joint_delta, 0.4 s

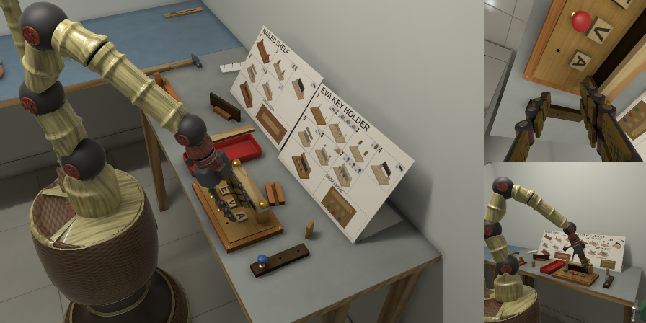R joints 45 -19 30 116 4 28 13, 379 -331 114, 32 -27 -91, 85 51 14, 44. Torso joints 101. Base. Camera 44 -1112 1073, 30 67 -68, 91 -42 0

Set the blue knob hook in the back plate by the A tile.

R562615494376498538189500 B500500500
